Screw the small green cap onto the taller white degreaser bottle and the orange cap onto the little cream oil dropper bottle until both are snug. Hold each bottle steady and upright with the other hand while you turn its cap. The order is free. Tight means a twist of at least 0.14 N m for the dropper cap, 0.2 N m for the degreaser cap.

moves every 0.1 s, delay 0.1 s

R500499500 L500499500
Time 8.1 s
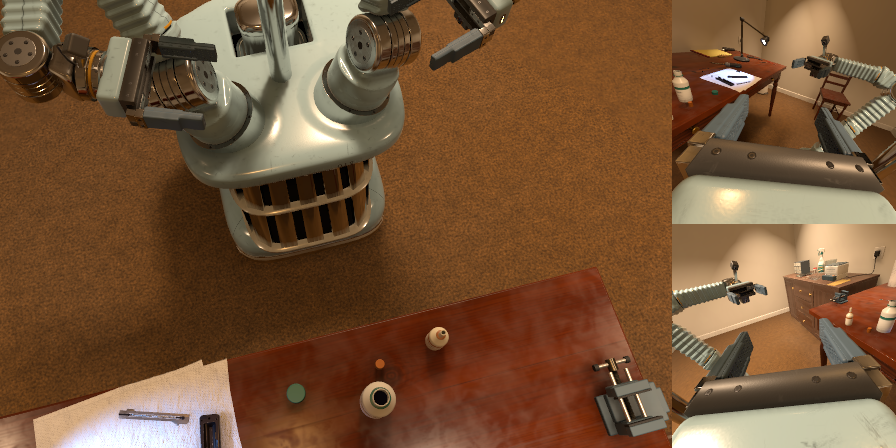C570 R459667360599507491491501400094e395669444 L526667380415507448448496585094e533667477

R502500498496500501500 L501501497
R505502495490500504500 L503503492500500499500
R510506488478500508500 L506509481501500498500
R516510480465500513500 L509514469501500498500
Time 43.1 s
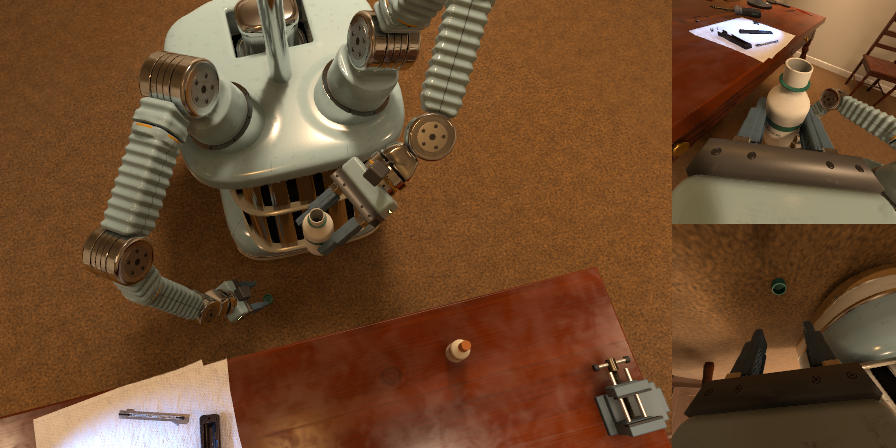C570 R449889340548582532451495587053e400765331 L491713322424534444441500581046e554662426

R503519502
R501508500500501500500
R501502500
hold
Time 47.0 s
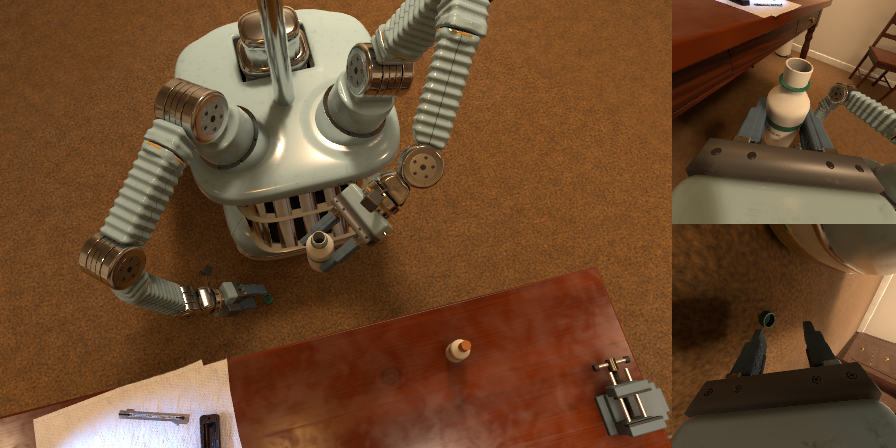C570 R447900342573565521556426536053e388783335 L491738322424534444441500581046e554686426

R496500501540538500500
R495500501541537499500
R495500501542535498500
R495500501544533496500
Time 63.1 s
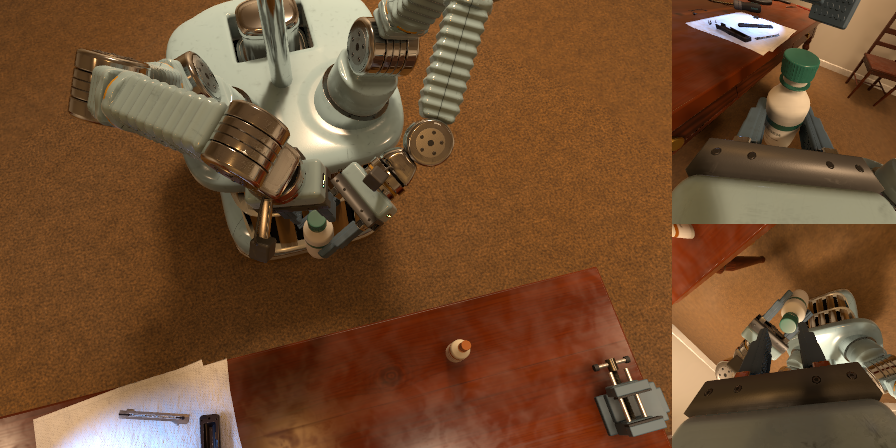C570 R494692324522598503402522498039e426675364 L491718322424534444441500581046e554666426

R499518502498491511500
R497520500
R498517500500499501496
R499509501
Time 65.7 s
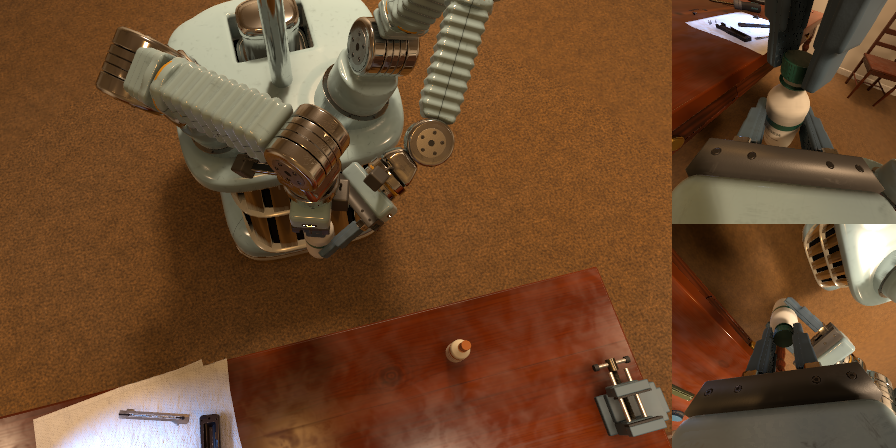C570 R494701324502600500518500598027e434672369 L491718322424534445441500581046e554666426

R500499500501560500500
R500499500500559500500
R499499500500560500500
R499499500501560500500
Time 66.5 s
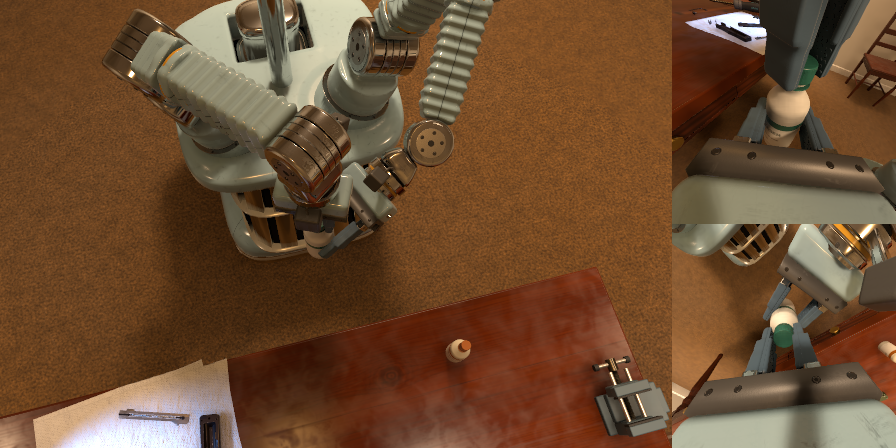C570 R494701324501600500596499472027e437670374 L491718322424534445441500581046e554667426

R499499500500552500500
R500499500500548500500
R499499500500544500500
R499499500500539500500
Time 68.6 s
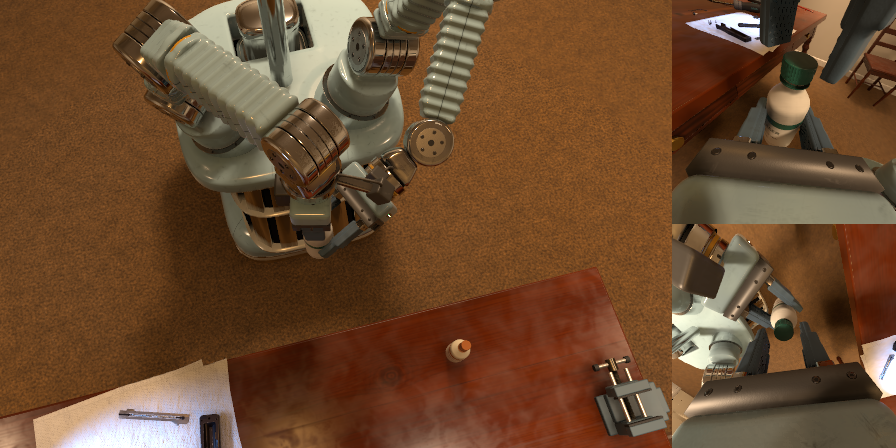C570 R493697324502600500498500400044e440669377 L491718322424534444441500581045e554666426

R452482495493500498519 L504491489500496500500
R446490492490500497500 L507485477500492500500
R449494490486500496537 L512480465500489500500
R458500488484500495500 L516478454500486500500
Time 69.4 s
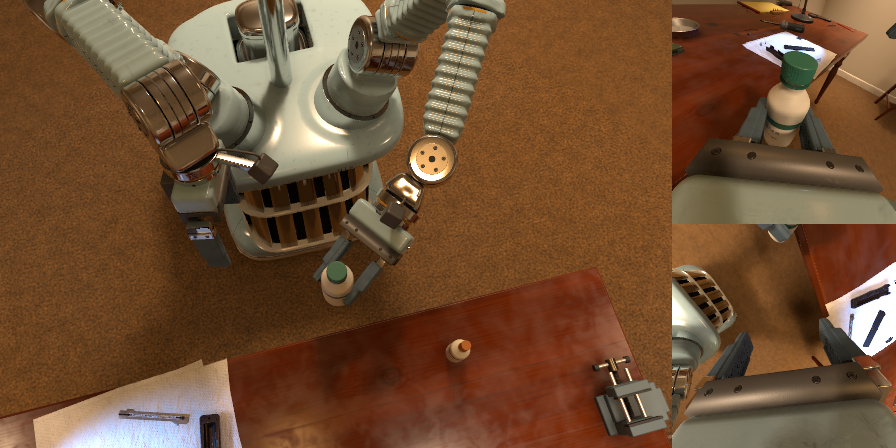C570 R462691317511595471496471404094e410664393 L500708297441535427422500563045e554668415

L522497444498484501500
L520501445498488500500
L519505448499492500500
L516507455
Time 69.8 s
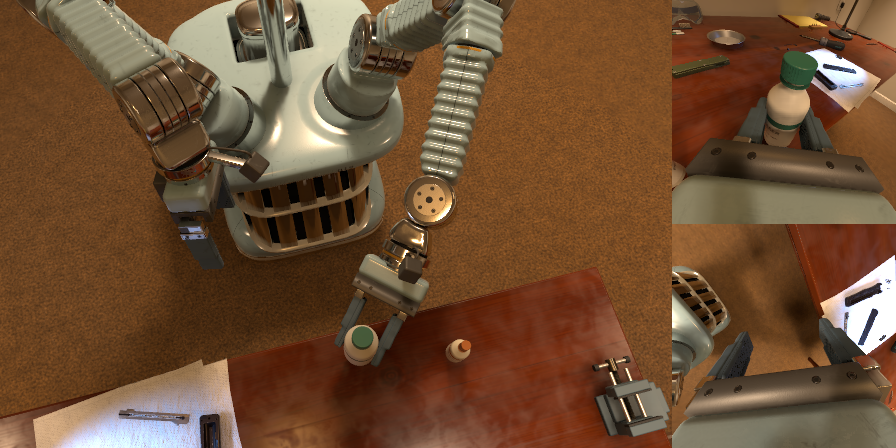C570 R461691316512594468496468405094e408665394 L509708272457533416411500545045e549674396

L513508465
L508508480
L503507492
L501503499
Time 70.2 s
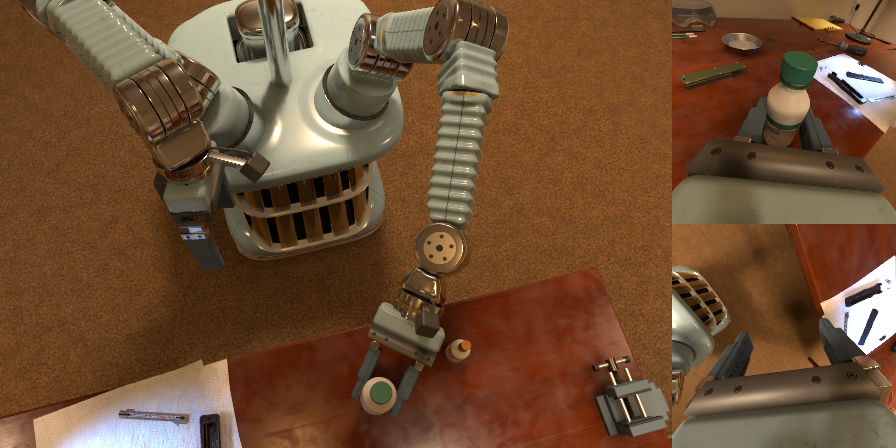C570 R461691316512594468496468405094e408665394 L513712260459533415410500544045e548678388

hold
hold
hold
R500499501 L500499501500500500531
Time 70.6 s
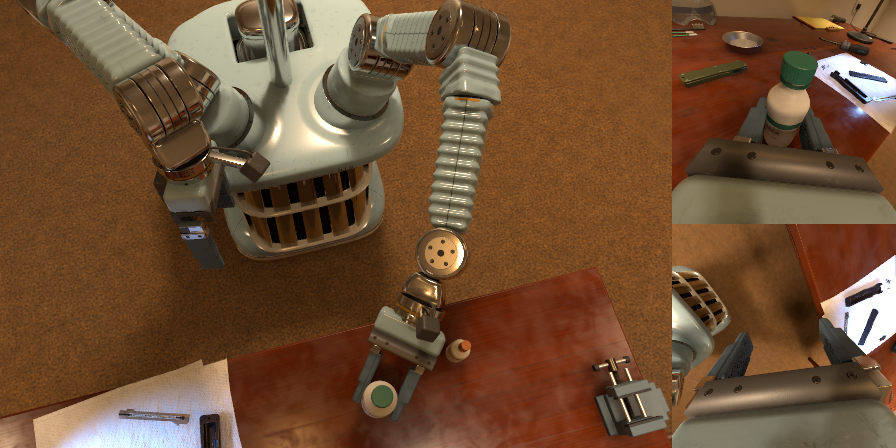C570 R461691316512594468496468405094e408665394 L514713259459533415410500543045e549679388

hold
hold
hold
hold
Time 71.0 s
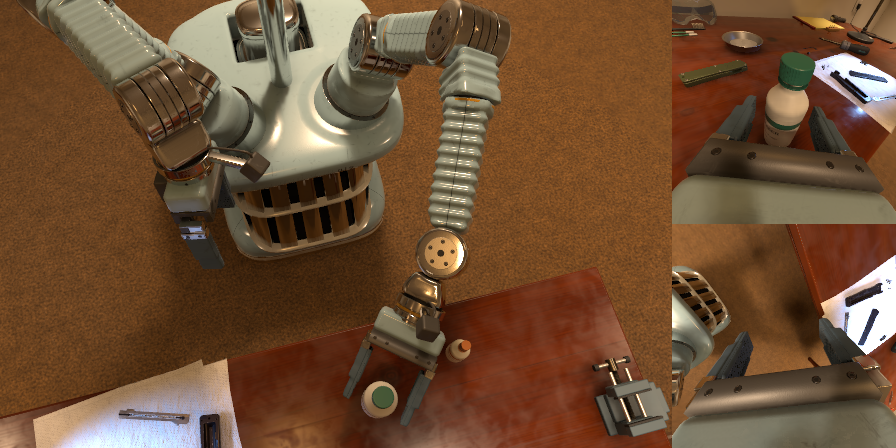C570 R461691316512594468496468405094e408665394 L514714259459533415410500543076e549679388

hold
L501497504
L504495509
L509492519
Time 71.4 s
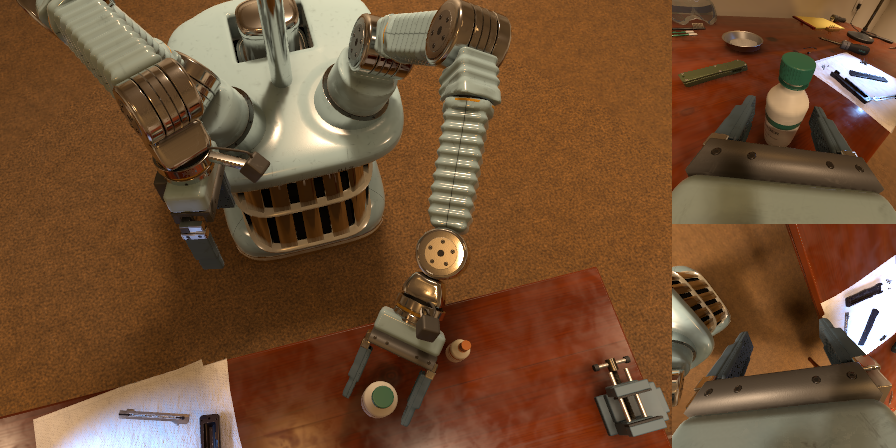C570 R461691316512594468496468405094e408665394 L514714260459533415410500543076e549679388

L515488530
L514478536502501499508
L509465534507501497500
L502456527510500495507
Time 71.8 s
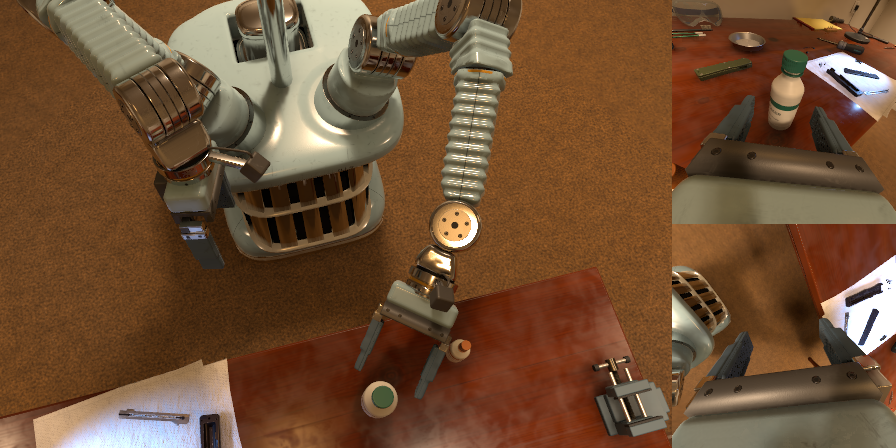C570 R461691316512594468496468405094e408665394 L519707272459535416410500544084e550672401

L499453521512500494500
L499460516511499495500
L500472511508499496500
L500484506
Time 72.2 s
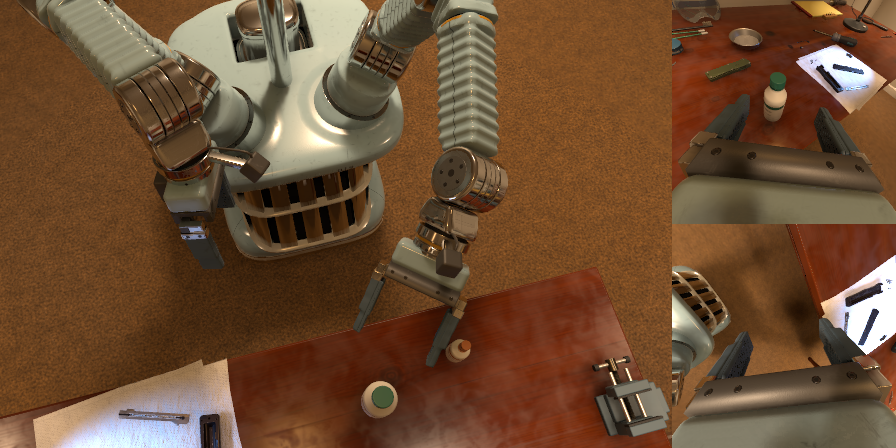C570 R461691316512594468496468405094e408665394 L519692279461548421410500544092e542668405

L500492503501500499500
hold
hold
hold
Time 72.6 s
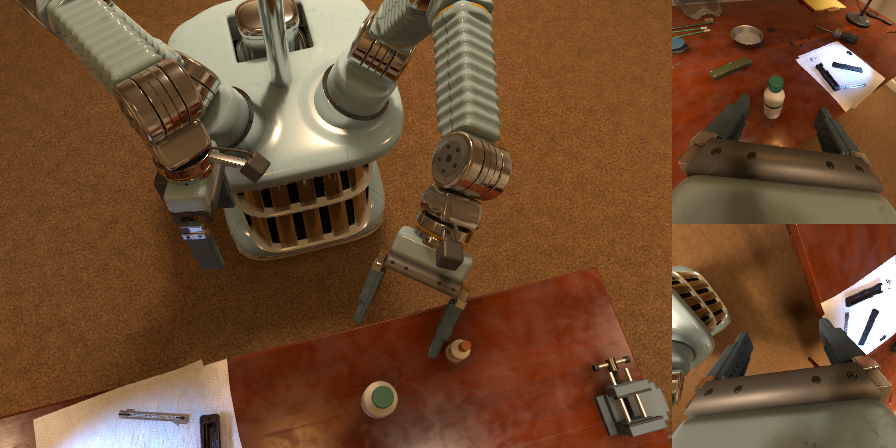C570 R461691316512594468496468405094e408665394 L519688280463552423410500543092e541668405

hold
hold
hold
hold
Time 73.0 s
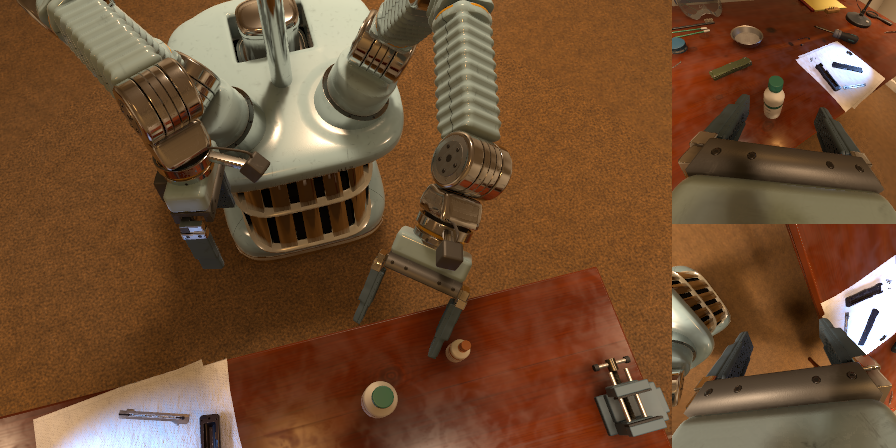C570 R461691316512594468496468405094e408665394 L519688280463552423410500543092e541668405

hold
hold
hold
hold
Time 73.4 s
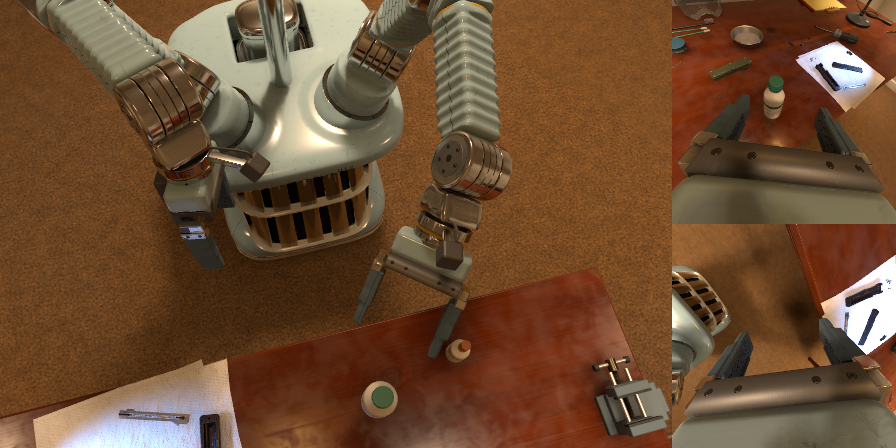C570 R461691316512594468496468405094e408665394 L519688280463552423410500543092e541668405

done
